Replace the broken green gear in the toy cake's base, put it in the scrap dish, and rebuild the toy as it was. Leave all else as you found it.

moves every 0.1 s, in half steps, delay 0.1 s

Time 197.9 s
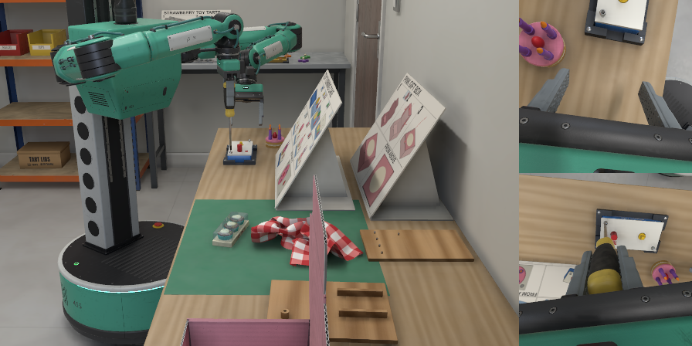C520 R473602682500600500477500597029e394561637 L484630735499587450400500502086e522575847

R497508501
R497516501
R498512499
hold
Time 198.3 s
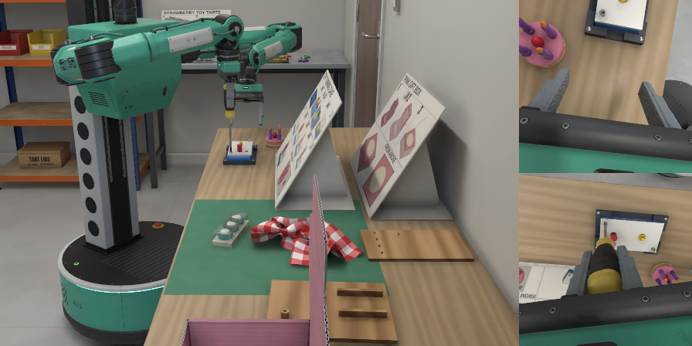C520 R474604683500600500477500597029e394562637 L484631735499587450400500502086e522575847

hold
R499506502500544500500
R499506502500586500500e501492503
R499506502500604500500
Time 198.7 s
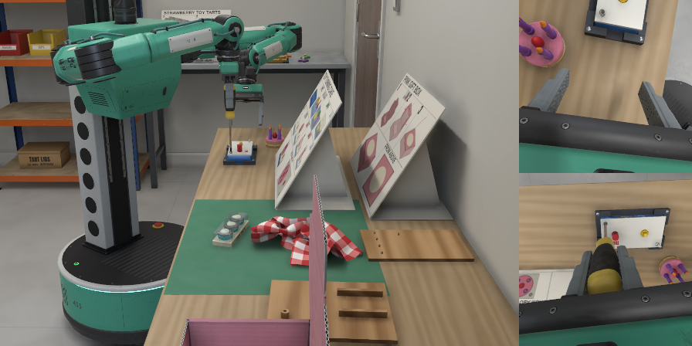C520 R474604683500600500498500600029e394562637 L484630735499587450400500502086e522575847

R500506500500606500500
R500506500498606499500e499488502
R500506500498608499500
R500506500498608499500
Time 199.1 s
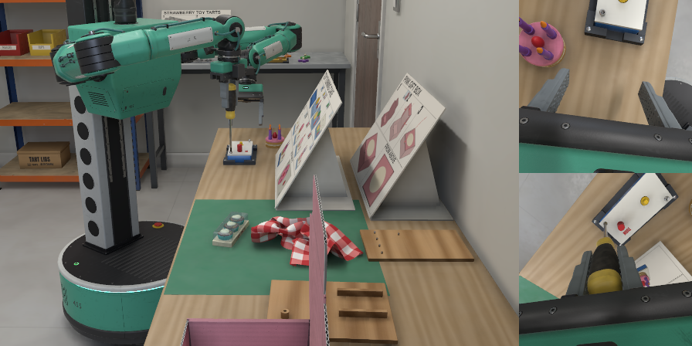C520 R474604683499600500569500573029e394558638 L484630735499587450400500502086e522575847

R500506500498606499500e501486504
R500506500499606497500
R499506497499608497500
R499506497498608499500e501486504
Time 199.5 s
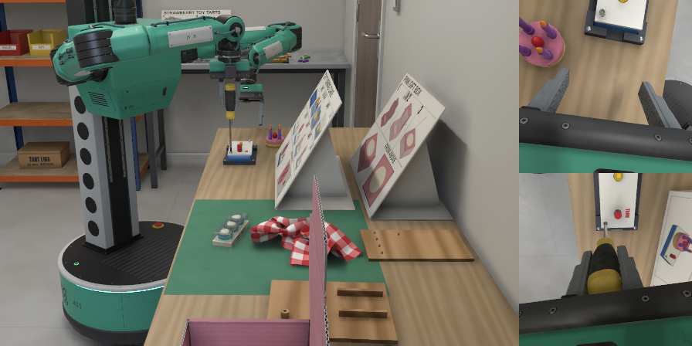C520 R474604683500600500600500503029e393555638 L484630735499587450400500502086e522575847

R501506498500608500500
R499506497498606499500
R499506497498608499500e499484504
R497506497498608499500
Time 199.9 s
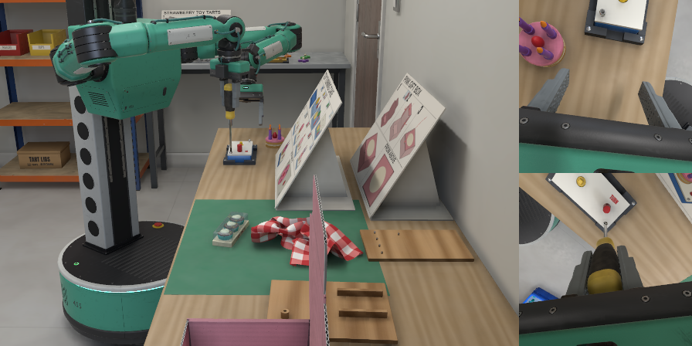C520 R474604682500600501565501424029e392551639 L484630735499587450400500502086e522575847

R497506497498606499500e498482506
R497506497498606499500
R497506497498606499500e500482506
R496506499498608499500
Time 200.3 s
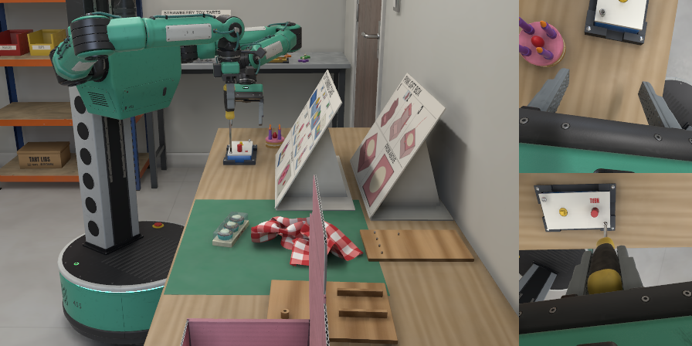C520 R474604682500600501502501400029e392548640 L484630735499587450400500502086e522575847

R496506499498606499500e499480508
R496506499498606499500
R496506499500608500500
R496506499500608500500e501478509
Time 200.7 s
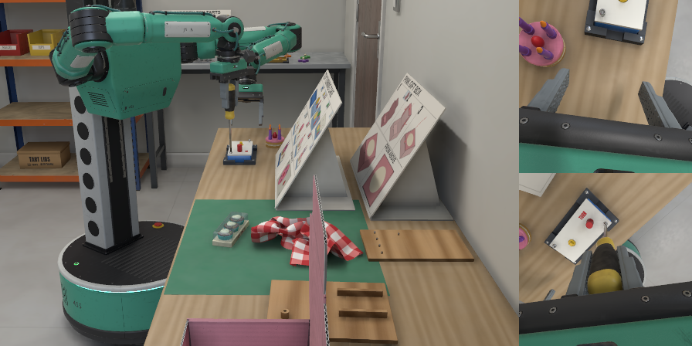C520 R474604682501600500424501435029e391543641 L484630735499587450400500502086e522575847

R496504499500598500500
R496496501500558500500
R496488501500510500500
R498486499500458500500
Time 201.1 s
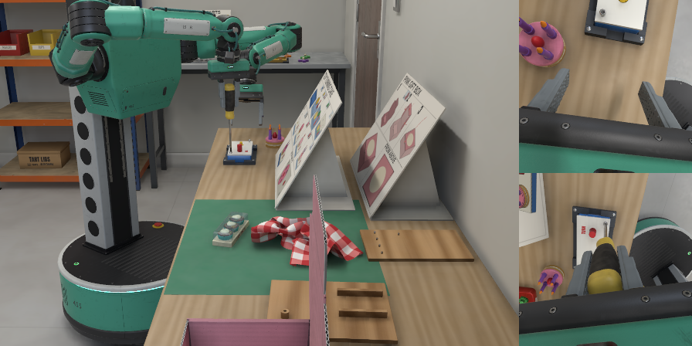C520 R474604682501600500404501473029e390539643 L485631735499587450400500502086e522575847

R498490499500418500500e508516496 L497498501
R500496500500398500500e508518496
R500498500500394500500
R499498502499396502500
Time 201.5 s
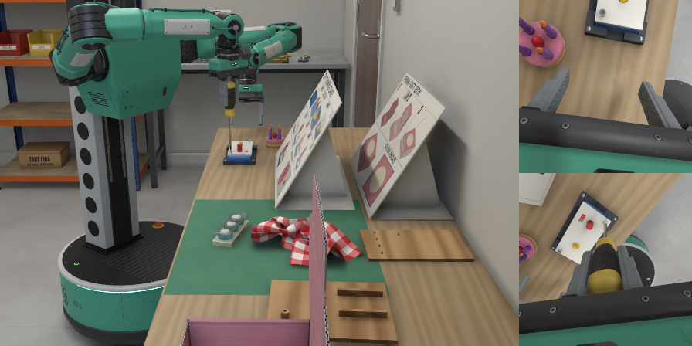C520 R474602682500600500436501423029e390542642 L484631735499587450400500502086e522575847

R499498502500398500500e510524495
R499500502500396500500
R499498502500394500500e508520496
R497498501500396500500
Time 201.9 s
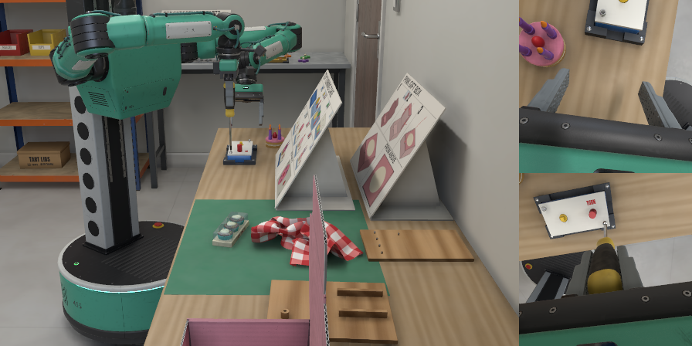C520 R474602682500600500508500400029e391547640 L484631735499587450400500502086e522575847

R499498502500396500500e507516498
R497500501500394500500
R497498503500394500500
R497498503500396500500e507518498
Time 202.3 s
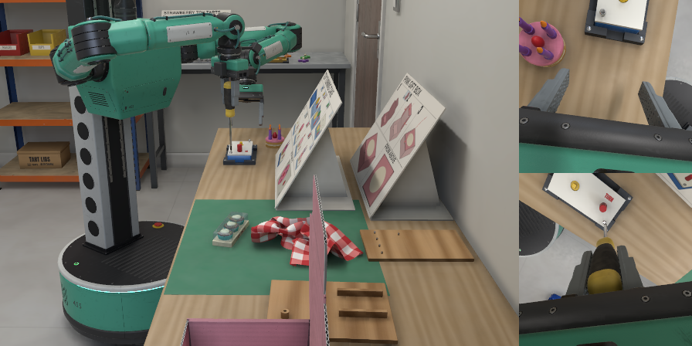C520 R474602682500600500575500434029e392551639 L484631735499587450400500502086e522575847

R497498503499396502500
R497496501500396500500
R497498501500396500500e505518497
R496500501500396500500
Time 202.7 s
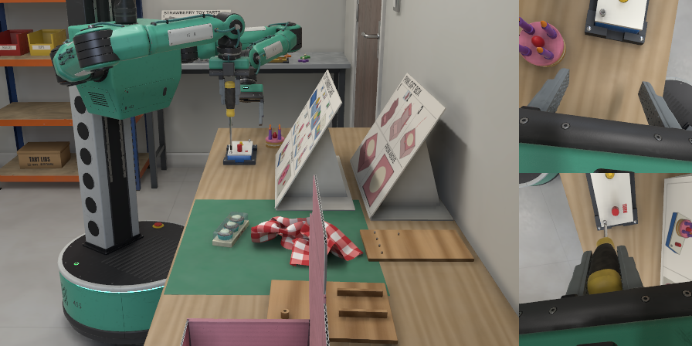C520 R474602683500600500600500506029e393555639 L485631735499587450400500502086e522575847

R497498503500394500500e506512500
R497498501502394501500
R496498501500396500500
R496500499500396500500e504512499
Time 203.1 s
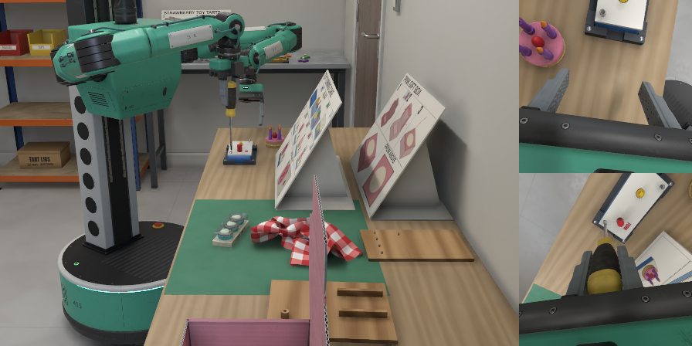C520 R474602683500600500559500581029e394559638 L484631735499587450400500502086e522575847

R496498499500394500500
R496496501500396500500
R496498501500402500500e504514499
R498498499502438501500
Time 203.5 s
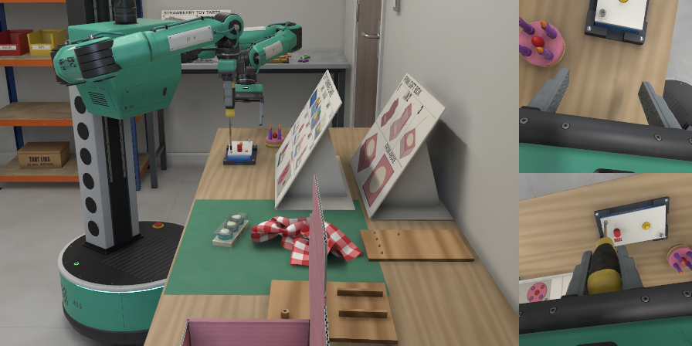C520 R474602683500600499495501600029e394561637 L484631735499587450400500502086e522575847

R498498499502478501500
hold
R497498501
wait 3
R497498501
hold
hold
R497508501
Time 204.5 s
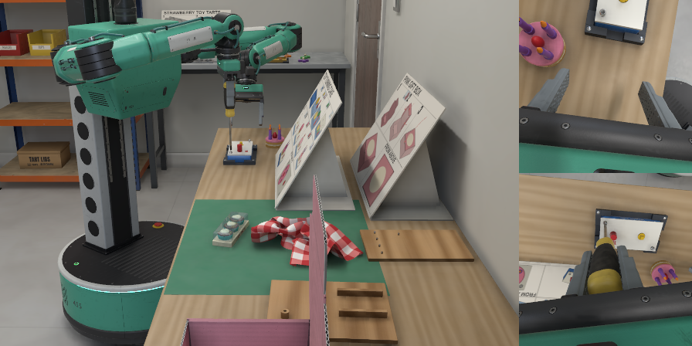C520 R474602683500600500477500597029e394562637 L484631735499587450400500502086e522575847

R497516501
R497512501
hold
hold
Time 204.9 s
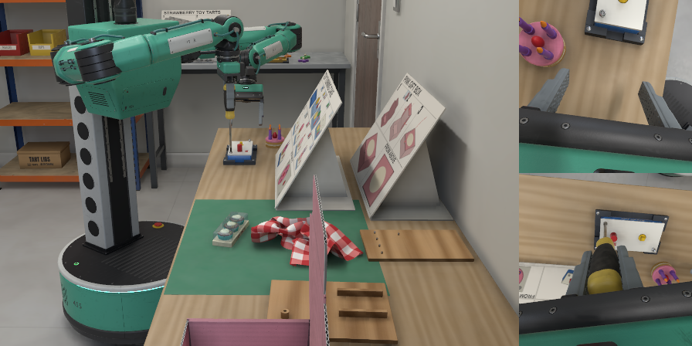C520 R473604683500600500477500597029e394563637 L484631735499587450400500502086e522575847

R500506500500542500500
R499506502500586500500e501492503
R499506502500606500500
R499506502500606500500
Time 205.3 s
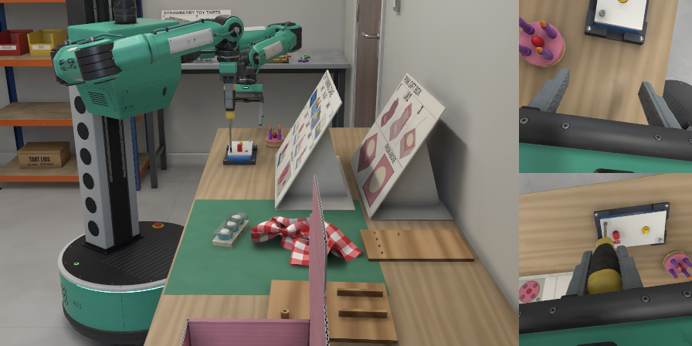C520 R474604683500600500507500600029e394561637 L484631735499587450400500502086e522575847

R499506502500606500500e501490503
R500506500500608500500
R500506500500608500500
R500506500500606500500e499490502
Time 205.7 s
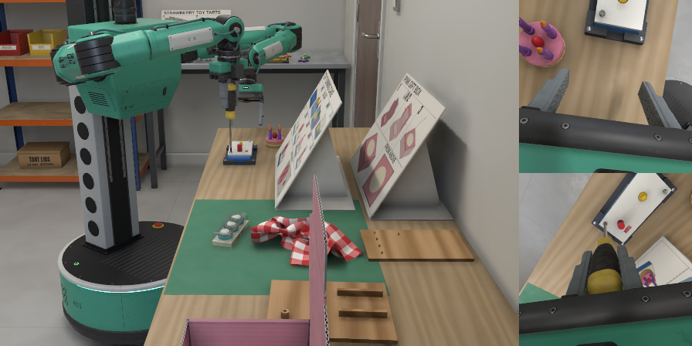C520 R474604683500600500576500565029e394559638 L484631735499587450400500502086e522575847

R500506500498606499500
R498506499498606499500e499484504
R499506497500606500500
R499506497500608500500
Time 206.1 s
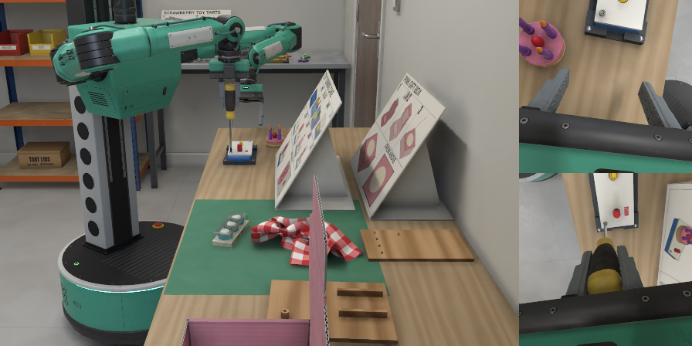C520 R474604683500600500600500493029e394555638 L484631735499587450400500502086e522575847

R499506497498608499500e501486504
R498506499498606499500
R496506499498606499500
R497506497500606500500e499484504
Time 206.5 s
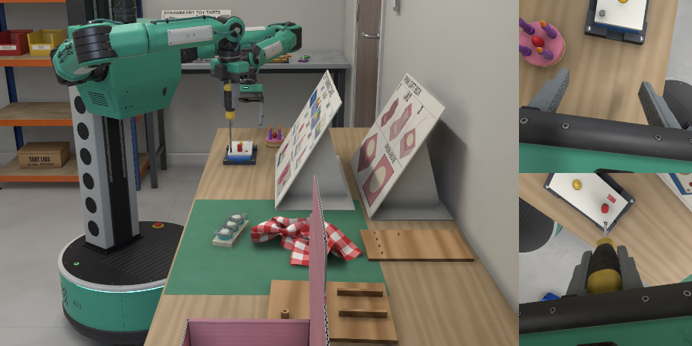C520 R474604683500600500558500419029e393552639 L484631735499587450400500502086e522575847

R497506497500608500500
R496506499500608500500
R496506499498606499500e500484506
R496506499500606500500
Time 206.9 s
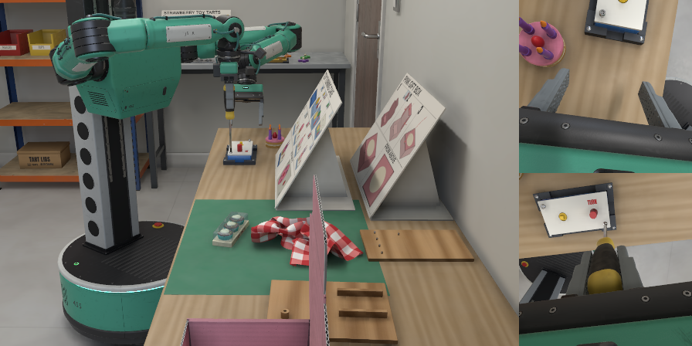C520 R474604682501600500492500400029e392549640 L484631735499587450400500502086e522575847

R496506499500608500500e499480508
R496506501500608500500
R496506501500606500500
R496504501500598500500e501480509
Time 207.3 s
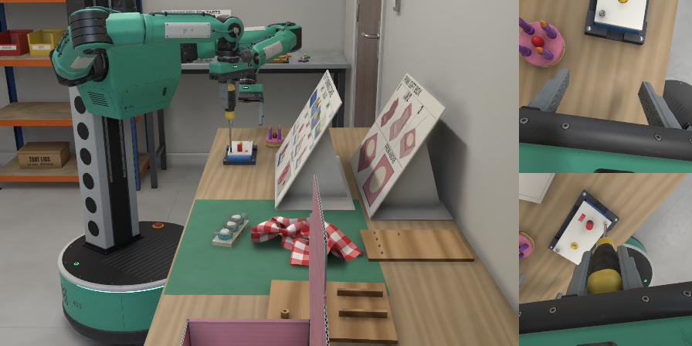C520 R474604682501600500418501442029e391543641 L484631735499587450400500502086e522575847

R496496501500560500500
R496488501500512500500
R498486499500456500500
R498490499500416500500
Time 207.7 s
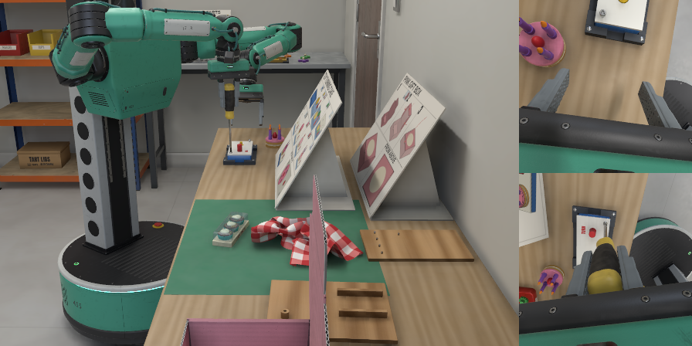C520 R474603682501600500404500472029e390541642 L485631735499587450400500502086e522575847

R500498500499398502500e508522494
R500498500499396502500
R499498502500398500500
R499498502502396501500e508520496
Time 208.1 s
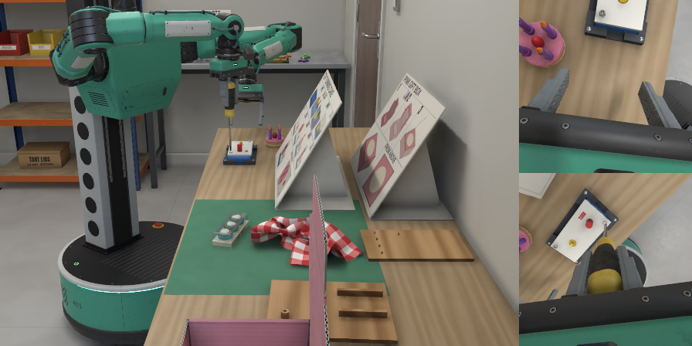C520 R474602682500600500452500412029e391546640 L485631735499587450400500502086e522575847

R499498502500396500500
R499498502500396500500
R497498501500396500500e508522496
R497498501500396500500
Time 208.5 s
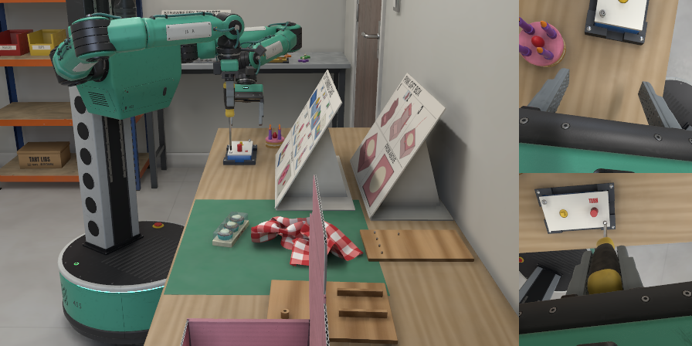C520 R474602683500600500517500402029e392550639 L484631735499587450400500502086e522575847

R499498504500394500500e507516498
R499500504500394500500
R497498501500396500500
R497498501500396500500e505518497
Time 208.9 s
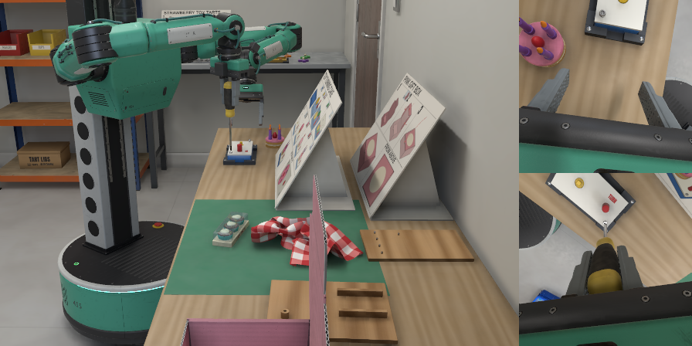C520 R474602683500600500582500442029e393553639 L484631735499587450400500502086e522575847

R497498501500396500500
R497498503500396500500e506512500
R495498503500394500500
R497498501500396500500
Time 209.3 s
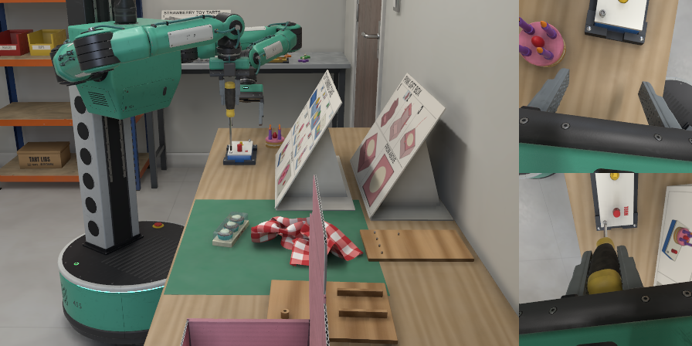C520 R474602683500600500599500516029e394557638 L484631735499587450400500502086e522575847

R496498501500396500500e504514499
R496498501500394500500
R496498501500394500500
R496498499500396500500e504514499
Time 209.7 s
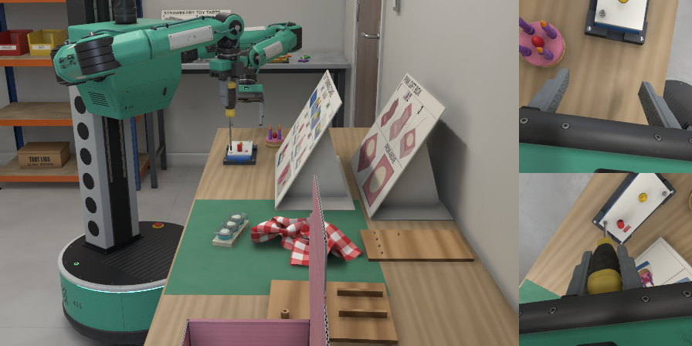C520 R474602683500600500558500581029e394560638 L484631735499587450400500502086e522575847

R498498499500396500500
R498498499500402500500e503512499
R497500501500438500500
R497496501500478500500
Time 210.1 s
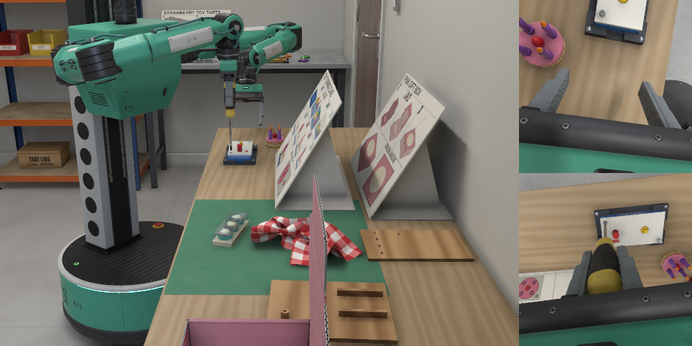C520 R474603683500600500487500599029e395563637 L484631735499587450400500502086e522575847

hold
hold
R498508499500500500500
R498516499
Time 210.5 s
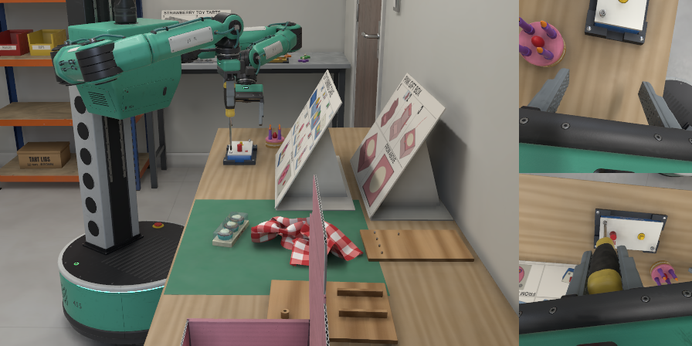C520 R474602683500600500477500597029e395563637 L484631735499587450400500502086e522575847

R498514499
hold
hold
R498506499500544500500
